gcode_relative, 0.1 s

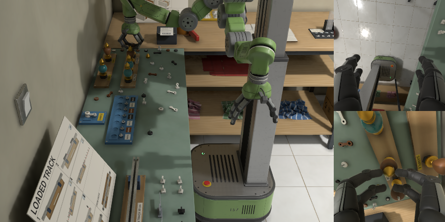R 543 -249 97, 1 -1 -100, 95 -31 1, 23, tips 19 -20 131, 18 19 131, -18 14 130, -18 -14 130. L 54 565 210, 0 0 -100, 100 7 0, 126, tips 18 74 147, 18 -74 147, -18 -74 147, -18 74 147. Base. Camera 348 1728 1016, 0 -83 -56, -100 0 -1

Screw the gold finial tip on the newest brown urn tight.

T1 G91 G1 X0.0 Y0.0 Z0.0 A0.0 B0.0 C0.0 S31.5
T1 M100 (middle) 0.0 1.0 0.5
